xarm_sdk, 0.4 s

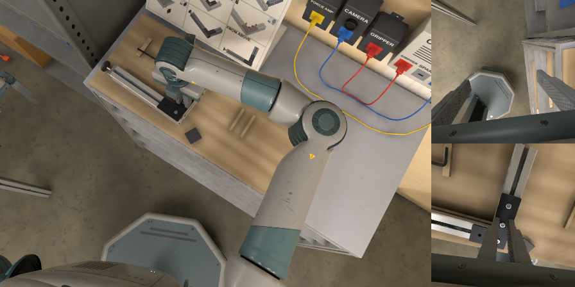R 582 -50 917, 0 0 -100, -32 -95 0, 16. L 421 331 1040, 0 0 -100, 91 -42 0, 128. Base. Camera 240 -182 1867, 24 2 -97, 15 -99 1
right.set_servo_cartesian([581.6, -49.7, 916.7, 179.9, 0.1, -18.4])
right.set_gripper_position(103)
left.set_servo_cartesian([421.4, 331.4, 1040.3, -179.8, 0.1, 64.9])
left.set_gripper_position(850)
base.move(0.0, 0.0, 0.0)

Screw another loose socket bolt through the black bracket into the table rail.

right.set_servo_cartesian([581.0, -50.0, 916.9, 180.0, 0.3, 42.0])
left.set_servo_cartesian([421.5, 331.8, 1040.1, -179.8, 0.1, 64.9])
base.move(-0.2, 0.2, 0.0)
